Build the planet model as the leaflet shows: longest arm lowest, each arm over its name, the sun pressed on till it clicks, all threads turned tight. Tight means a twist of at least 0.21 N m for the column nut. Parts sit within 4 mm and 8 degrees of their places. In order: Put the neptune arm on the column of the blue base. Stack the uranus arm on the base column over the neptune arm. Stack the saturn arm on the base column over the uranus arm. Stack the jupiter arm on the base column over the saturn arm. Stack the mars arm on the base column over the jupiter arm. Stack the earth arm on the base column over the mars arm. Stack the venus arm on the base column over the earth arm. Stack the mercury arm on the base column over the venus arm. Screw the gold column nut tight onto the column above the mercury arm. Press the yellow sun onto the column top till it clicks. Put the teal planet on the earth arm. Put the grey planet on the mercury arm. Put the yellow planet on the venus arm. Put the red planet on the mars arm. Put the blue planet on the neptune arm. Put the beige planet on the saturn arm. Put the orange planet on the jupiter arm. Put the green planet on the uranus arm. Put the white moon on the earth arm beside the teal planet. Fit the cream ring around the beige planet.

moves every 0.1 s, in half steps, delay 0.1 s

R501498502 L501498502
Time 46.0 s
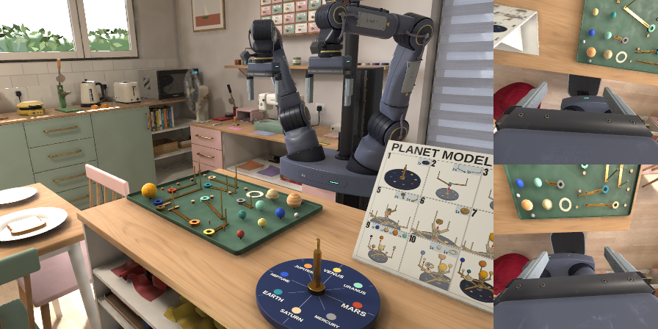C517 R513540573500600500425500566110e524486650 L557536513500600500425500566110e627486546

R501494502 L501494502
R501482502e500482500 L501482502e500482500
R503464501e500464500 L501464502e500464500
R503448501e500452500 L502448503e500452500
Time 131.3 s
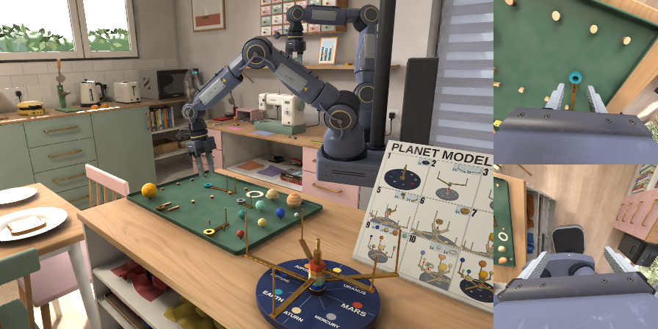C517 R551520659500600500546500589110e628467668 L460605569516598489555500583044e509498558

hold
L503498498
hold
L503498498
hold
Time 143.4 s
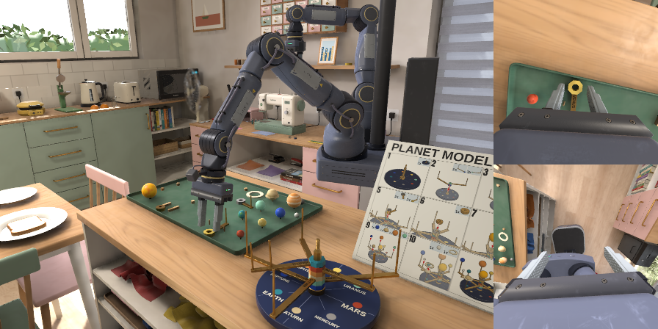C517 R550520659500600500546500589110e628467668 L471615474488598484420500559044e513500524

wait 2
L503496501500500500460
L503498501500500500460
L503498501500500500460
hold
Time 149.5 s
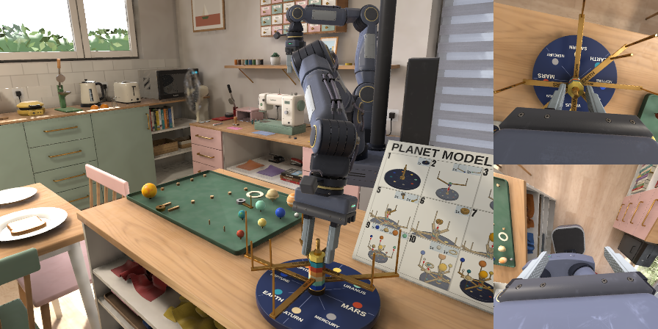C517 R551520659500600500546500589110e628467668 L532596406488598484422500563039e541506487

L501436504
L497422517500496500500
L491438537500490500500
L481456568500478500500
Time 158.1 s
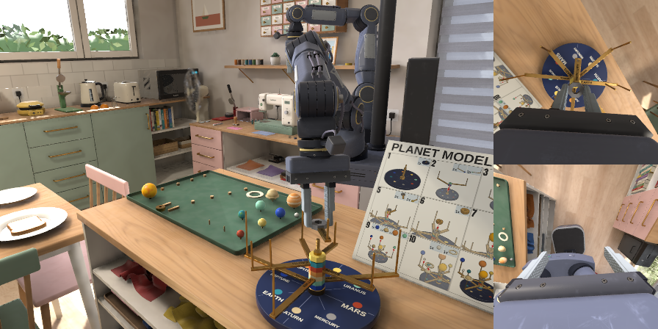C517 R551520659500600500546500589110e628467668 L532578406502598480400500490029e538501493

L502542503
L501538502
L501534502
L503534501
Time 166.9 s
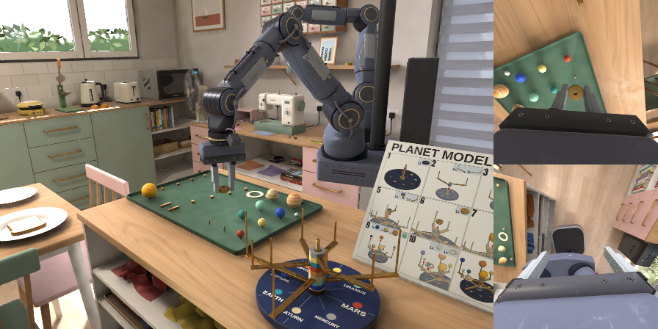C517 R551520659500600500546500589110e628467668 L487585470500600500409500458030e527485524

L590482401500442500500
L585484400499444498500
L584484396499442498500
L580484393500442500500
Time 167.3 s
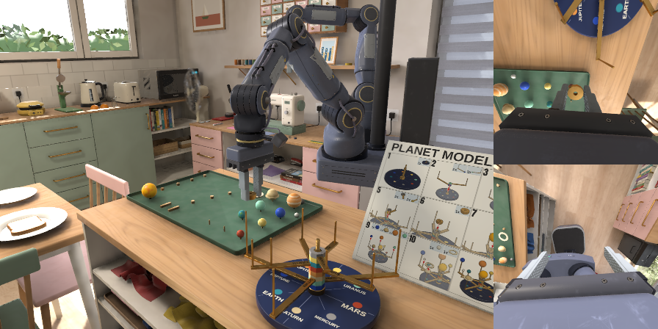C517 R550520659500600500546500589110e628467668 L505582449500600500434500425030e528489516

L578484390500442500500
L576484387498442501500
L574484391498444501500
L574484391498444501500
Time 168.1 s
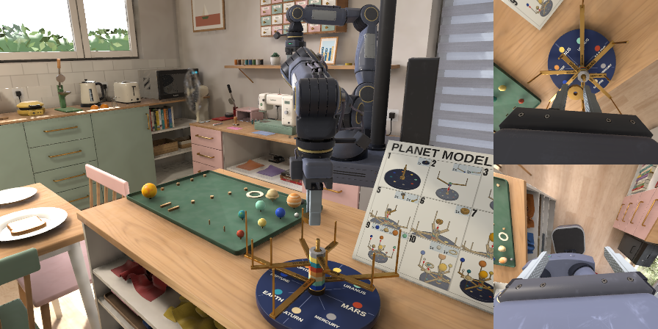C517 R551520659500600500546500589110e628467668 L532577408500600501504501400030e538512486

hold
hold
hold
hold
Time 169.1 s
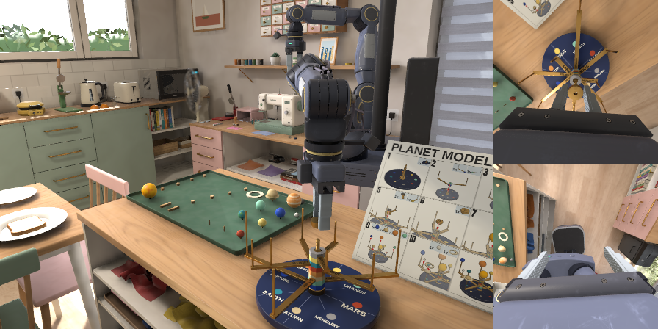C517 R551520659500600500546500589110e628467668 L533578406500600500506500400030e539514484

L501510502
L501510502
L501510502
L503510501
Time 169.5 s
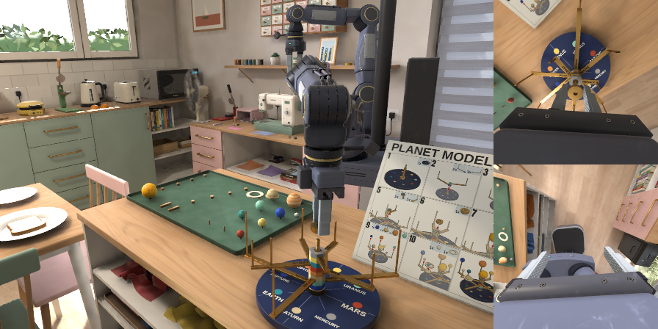C517 R551520659500600500546500589110e628467668 L533581406500600500506500400030e538515484

L501510502
L502510503
L502510503
L503510501
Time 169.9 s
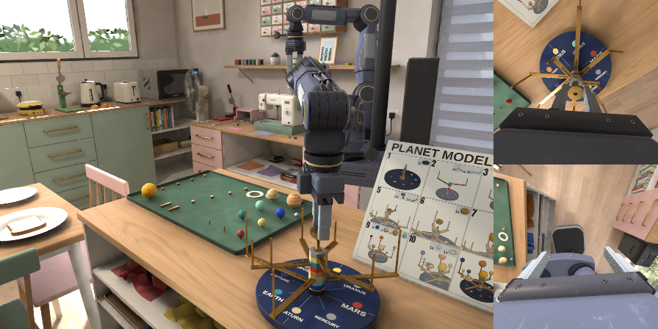C517 R551520659500600500546500589110e628467668 L533583406500600500506500400030e538516484

L503510501
L503508501
L501508502
L501510502
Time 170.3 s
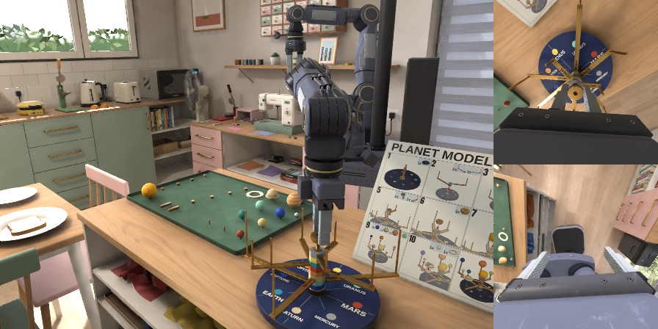C517 R551520659500600500546500589110e628467668 L533586406500600500506500400030e537517484

L501512502
L501510502
L501510502
L503510501
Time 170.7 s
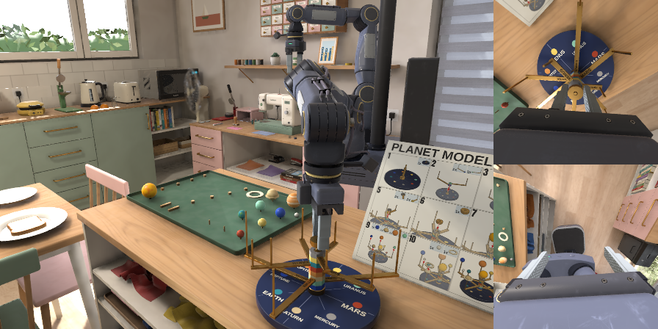C517 R551520659500600500546500589110e628467668 L533588406500600500506500400030e537518483

L501508502
L503502501
L503502501
hold
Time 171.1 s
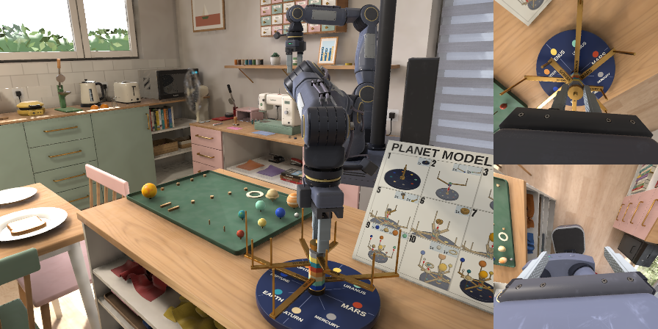C517 R551520659500600500546500589110e628467668 L533589406500600500506500400030e537518483

hold
L501498502
hold
hold
hold
L503498501500500500511
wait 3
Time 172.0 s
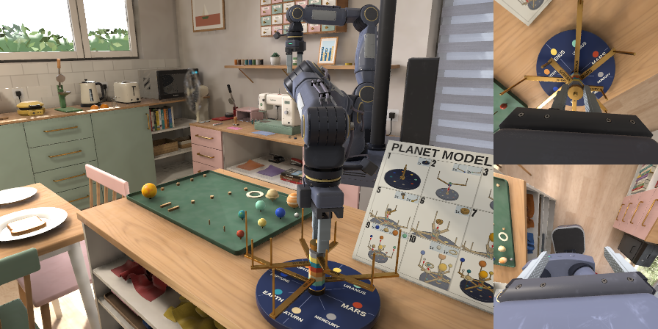C517 R551520659500600500546500589110e628467668 L533589406500600500506500400036e537518483

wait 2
L501498502
L496498501
L493498500500500500460
L494498502
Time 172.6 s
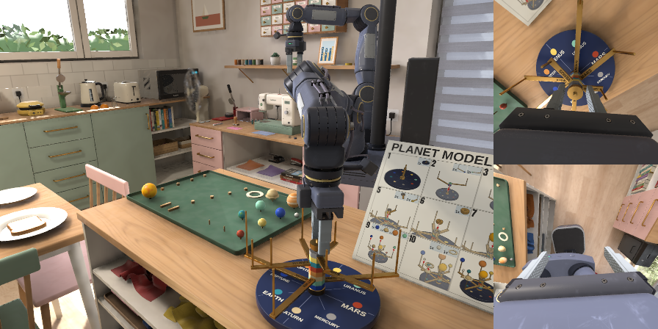C517 R551520659500600500546500589110e628467668 L533589406500600500506500400041e537519483

hold
hold
hold
hold
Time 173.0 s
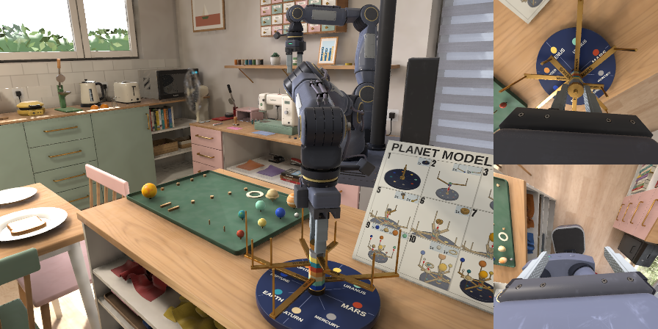C517 R551520659500600500546500589110e628467668 L532590406500600501506501400030e537519483

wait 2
L503498501498546501500
L503498501498592501500
L502498499498616501500
L502498499500618500500
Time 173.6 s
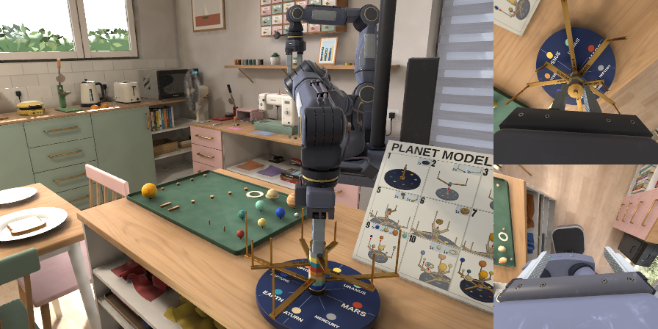C517 R551520659500600500546500589110e628467668 L532590406500600500466500406030e538517483

L502498499500618500500
L502498499498620501500
L502498499498620501500
L502498499498620501500
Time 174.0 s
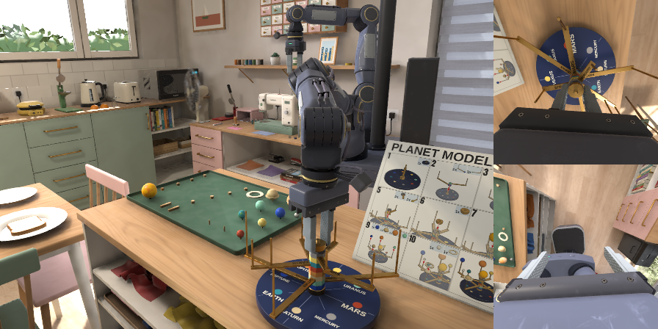C517 R551520659500600500546500589110e628467668 L532590406500600500408500461030e540516482

L502498499498620501500
L502498499498620501500e506496498
L502496499498620501500
L502496499500618500500
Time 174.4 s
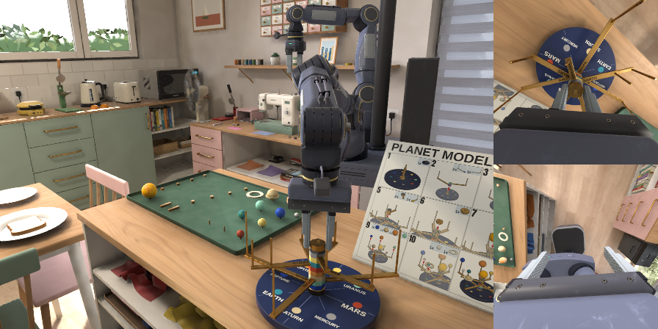C517 R551520659500600500546500589110e628467668 L532590406500600500410500543030e542515482

L500496500500620500500
L500496500499618503500
L500496500499620503500
L502496499498618501500
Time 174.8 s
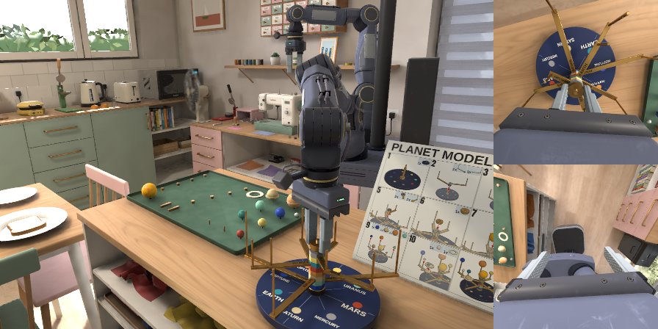C517 R551520659500600500546500589110e628467668 L532590406500600500471500596030e544513482

L502496499500622500500
L500496500500620500500
L500496500498616501500
L500496500498618501500
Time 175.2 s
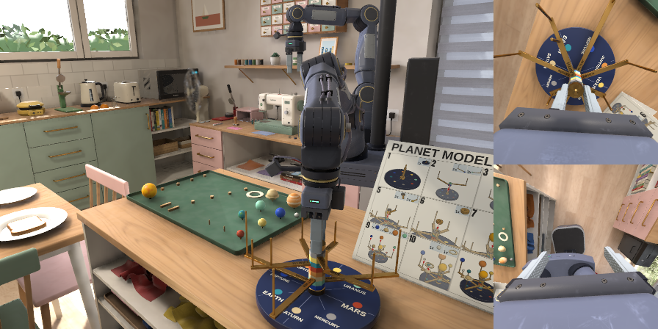C517 R551520659500600500546500589110e628467668 L532590406500600500552500585030e547513481

L500496500500608500500
L500496500500590500500
L500496500498556501500
hold
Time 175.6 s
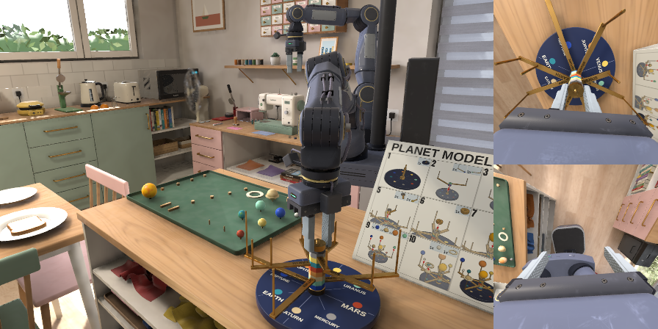C517 R551520659500600500546500589110e628467668 L532590406501600500595499531030e549512480

hold
hold
L500496500500500500510
L500496500500500500509
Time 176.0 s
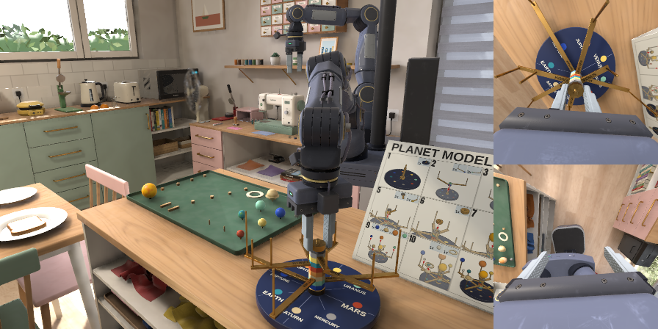C517 R551520659500600500546500589110e628467668 L532590406501600500596499528030e549512480

hold
hold
hold
hold
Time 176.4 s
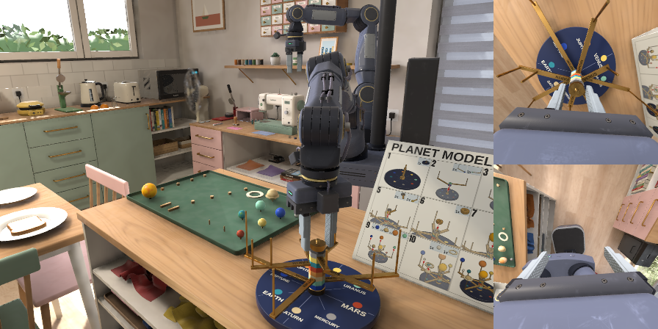C517 R551520659500600500546500589110e628467668 L532589406500600500596500528039e549512480

L504500502500474500500e491502504
L504500502498430501500
L502500503500398500500
L501498502501386502500
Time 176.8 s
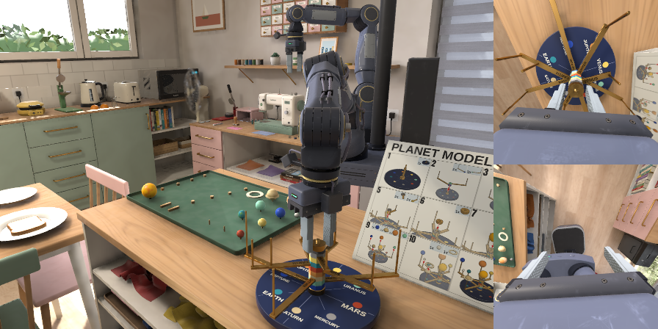C517 R551520659500600500546500589110e628467668 L532590406500600500577500563039e547512481

L501500502500380500500
L501500502500380500500
L501498502500382500500
L503498501500380500500
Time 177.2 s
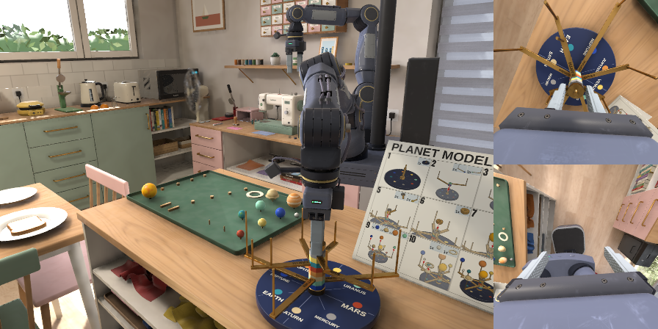C517 R551520659500600500546500589110e628467668 L532590406500600500504500600039e545513481

L501498502500384500500
L501498502500380500500
L502498503500382500500
L503498501500380500500
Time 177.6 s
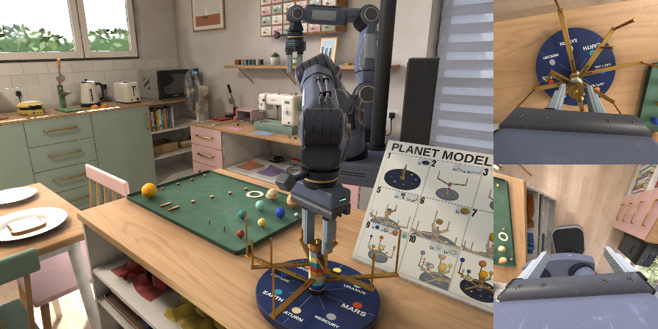C517 R551520659500600500546500589110e628467668 L532590406500600500429500570039e543514482

L501498502500382500500
L501498502500384500500e485510503
L501498502500382500500
L503498501500380500500
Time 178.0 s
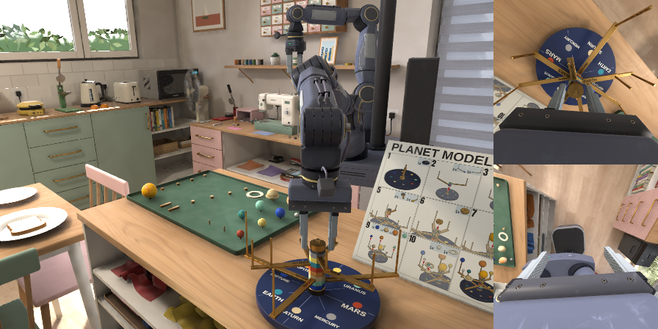C517 R551520659500600500546500589110e628467668 L532590406501600500400501494039e540516482

L503498501498382501500
L504498502498380501500
L501498502500382500500
L501498502501380502500
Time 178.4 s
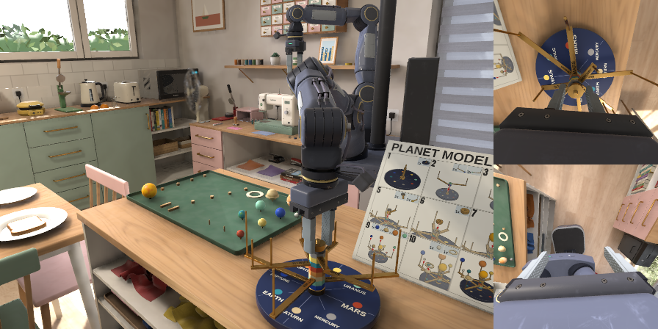C517 R551520659500600500546500589110e628467668 L532590406500600500437500422039e538517483

L501498502500382500500
L501498502500384500500
L501498502500382500500e488514503
L503498501500382500500
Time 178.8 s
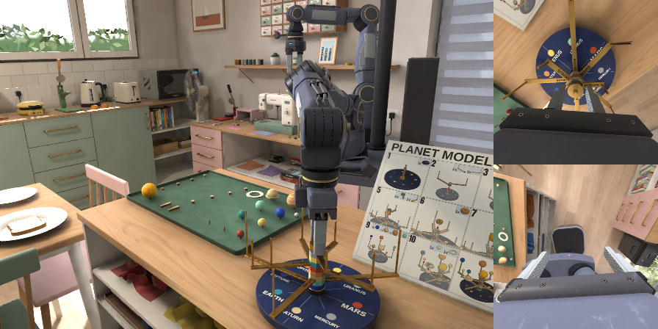C517 R551520659500600500546500589110e628467668 L532590406500600500516500401039e537519483

L501498502500382500500
L501498502500382500500
L501500502500404500461
L503498501500450500500
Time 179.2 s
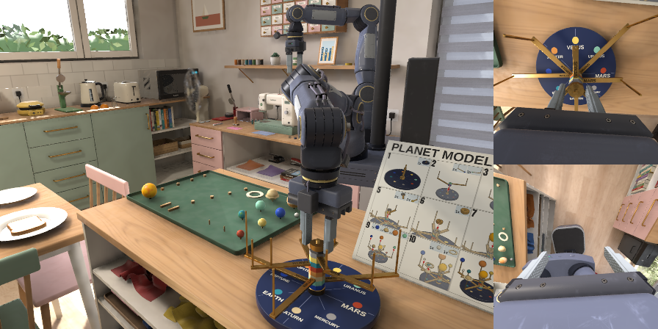C517 R551520659500600500546500589110e628467668 L532590406500600500581500441039e535520483

L503498501
hold
hold
hold
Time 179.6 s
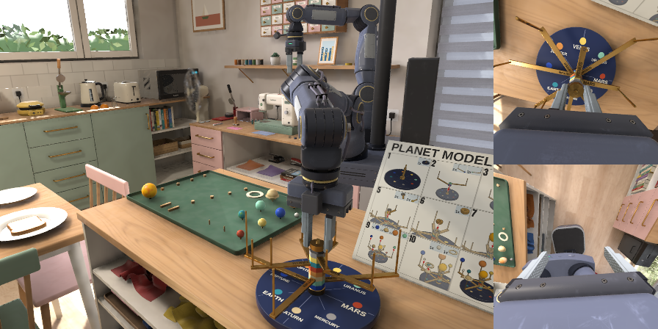C517 R551520659500600500546500589110e628467668 L532590406500600500584500446030e535521483

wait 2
L502498503498546501500
L502498503498592501500
L504498502500618500500
L504498502500620500500
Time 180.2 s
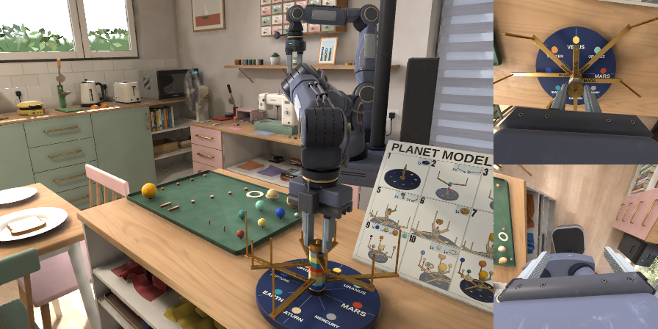C517 R551520659500600500546500589110e628467668 L532590406500600500556500417030e536519483

L503498501500620500500e504500499
L503498501499620498500
L503498501499620498500
L503498501500618500500
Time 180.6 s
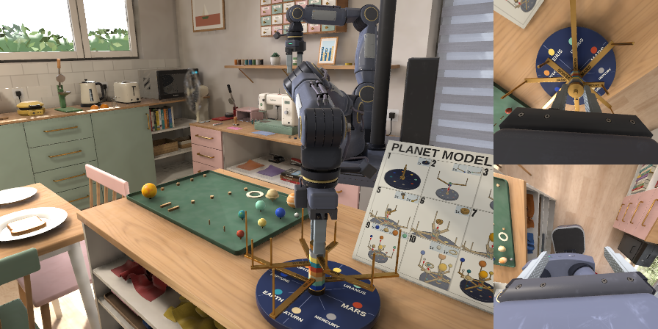C517 R551520659500600500546500589110e628467668 L532590406500600500476500403030e537518483

L503498501500618500500
L503498501500618500500
L503498501500622500500
L502498499498618501500
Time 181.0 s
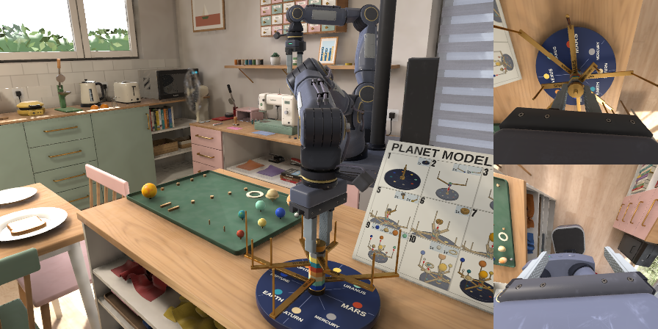C517 R551520659500600500546500589110e628467668 L532590406500600500412500453030e539516483

L502498499498618501500
L502496499500618500500
L502496499500618500500
L502496499498618501500
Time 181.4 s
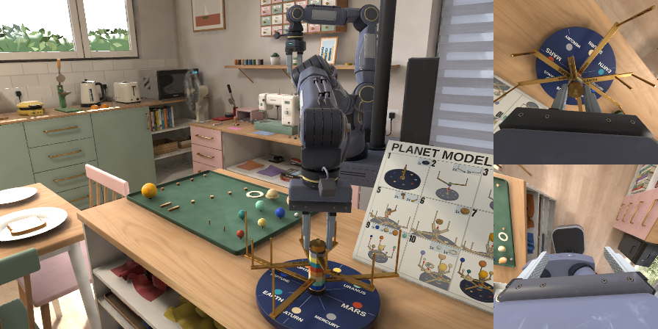C517 R551520659500600500546500589110e628467668 L532590406501600501406500535030e542515482

L502496499498618501500
L500496500498618501500e505498497
L500496500500618500500
L500496500500616500500
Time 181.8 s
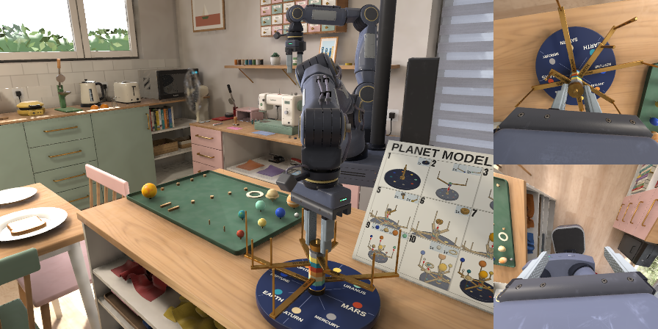C517 R551520659500600500546500589110e628467668 L532590406500600500463500593030e544514482

L500496500501618502500
L500496500501620502500
L500496500498618501500
L500496500498620501500
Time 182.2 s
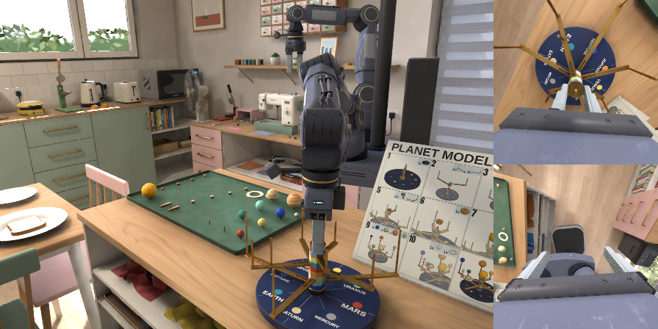C517 R551520659500600500546500589110e628467668 L532590406500600500544500590030e546513481

L501496502500614500500
L501496502500608500500
L501496502500570500500
L501496502500528500500
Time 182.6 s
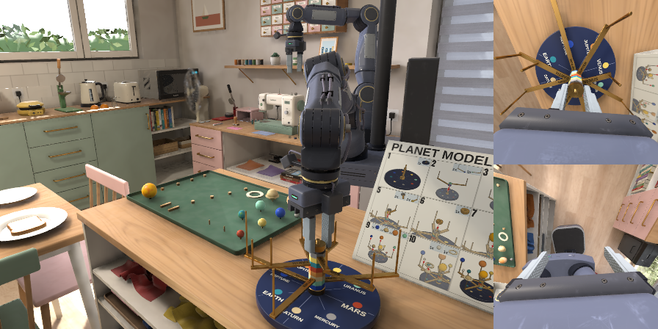C517 R551520659500600500546500589110e628467668 L532590406500600500594500534030e548512480

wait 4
L501494502
hold
hold
L499494503500500500510
L499494503500500500509
hold
hold
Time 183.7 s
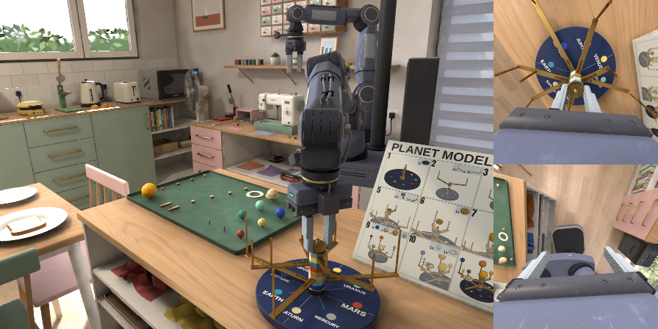C517 R551520659500600500546500589110e628467668 L532590406500600500595500530031e548512480

L502496503
hold
L504500502500474500500
L504500502500430500500
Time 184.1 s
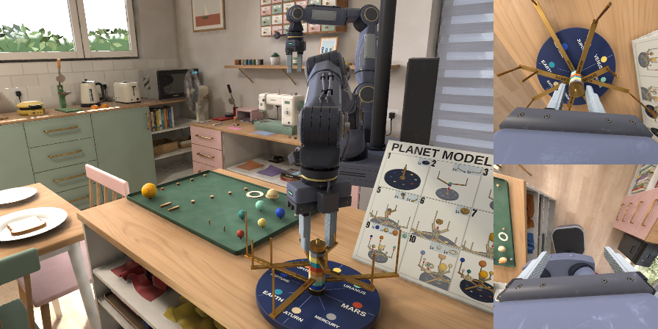C517 R551520659500600500546500589110e628467668 L532589406500600500595500531039e548512481

L501500502501396502500
L501500502500384500500
L501500502500380500500
L501500502500384500500
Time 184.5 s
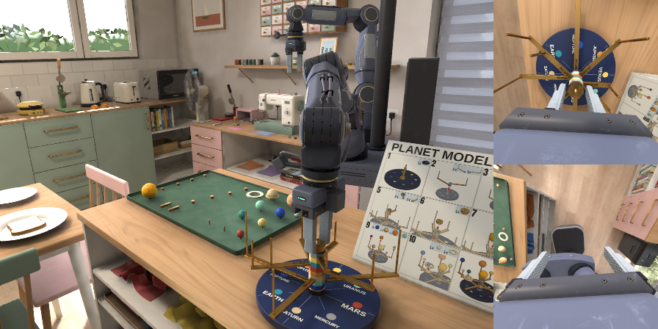C517 R551520659500600500546500589110e628467668 L532590406500600500552500585039e546513481

L503500501500382500500e483508507
L503498501500380500500
L501498502500380500500
L501498502500382500500
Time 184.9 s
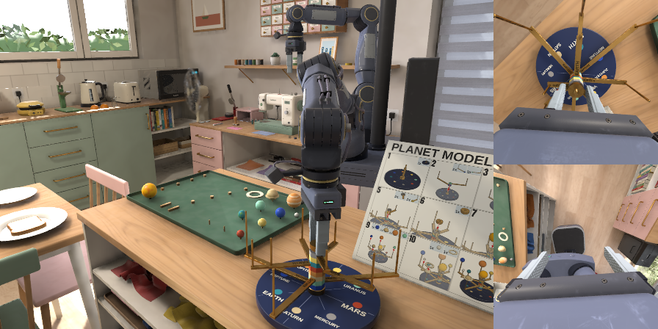C517 R551520659500600500546500589110e628467668 L532590406500600500472500596039e543514482

L502498503500382500500
L501498502500384500500
L501498502500382500500
L503498501500382500500
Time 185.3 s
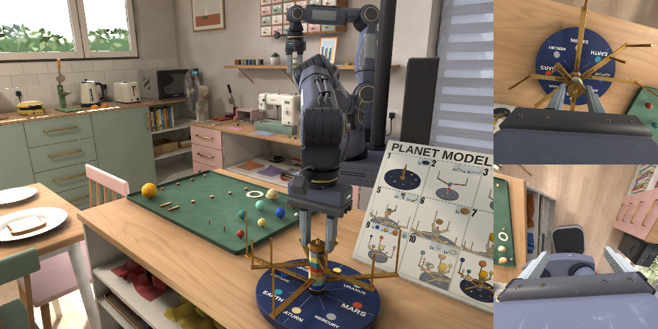C517 R551520659500600500546500589110e628467668 L532590406500600500410500543039e541515482

L501498502500382500500
L501498502500382500500
L501498502500382500500
L503498501498380501500e485510503
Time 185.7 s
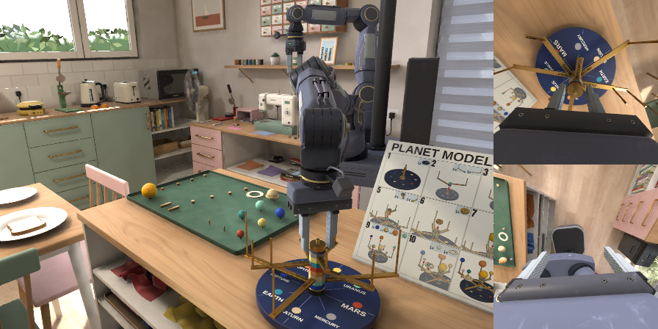C517 R551520659500600500546500589110e628467668 L532590406500600500407500463039e540516483

L503498501498382501500
L501498502500384500500
L502498503500384500500
L503498501500382500500
